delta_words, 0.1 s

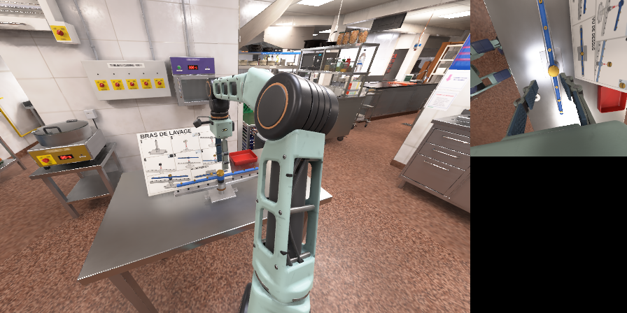R -53 352 553, 1 100 -1, -40 2 92, 56. Base. Camera 551, 0 51 86, 100 0 0

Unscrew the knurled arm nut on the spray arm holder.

R left 2 down 6 away 1 close 6 B500500500
